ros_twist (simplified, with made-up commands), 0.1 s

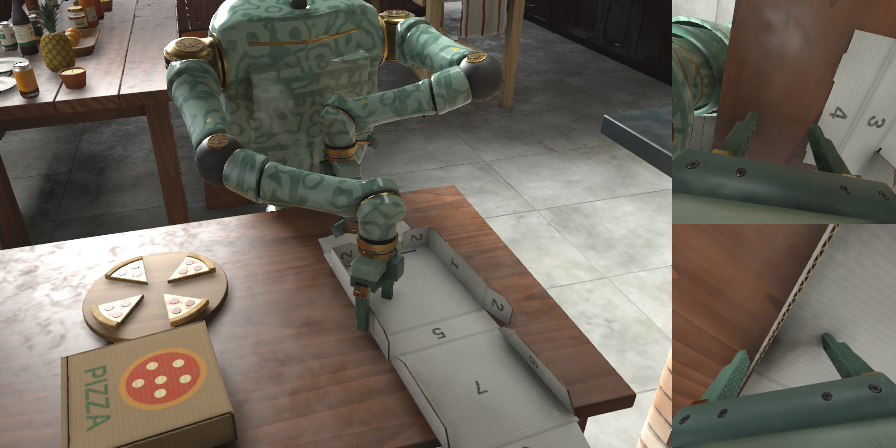R 609 -76 18, 4 -4 -100, -62 79 -6, 94. L 287 8 42, 0 1 -100, 100 -7 0, 66. Base. Camera 1359 -465 718, -78 33 -53, 41 91 -3

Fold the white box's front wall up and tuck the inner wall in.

right_twist: {linear: {x: 0.004, y: 0.003, z: 0.000}, angular: {x: -0.02, y: 0.01, z: 0.06}}
right_gripper: {position: 0.095}
left_twist: {linear: {x: 0.000, y: 0.000, z: 0.000}, angular: {x: 0.00, y: 0.00, z: 0.00}}
left_gripper: {position: 0.066}
cmd_vel: {linear: {x: 0.000, y: 0.000}, angular: {z: 0.00}}
